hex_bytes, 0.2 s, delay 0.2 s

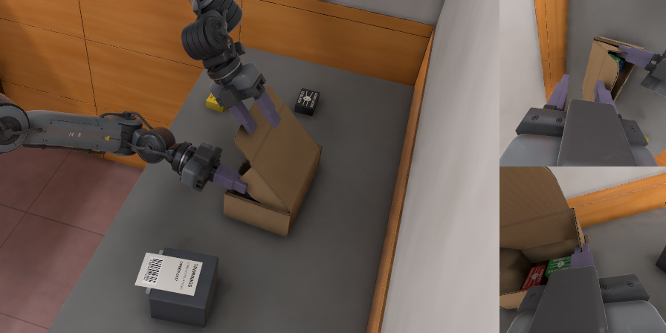R 45 987 869, 91 13 -39, -40 3 -92, 2. L 77 849 917, 57 79 -22, -74 61 29, 50. Camera 1092, 4 73 68, 100 -6 0

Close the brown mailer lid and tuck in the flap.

800800800800800800FFF8038AA8827848057FC779
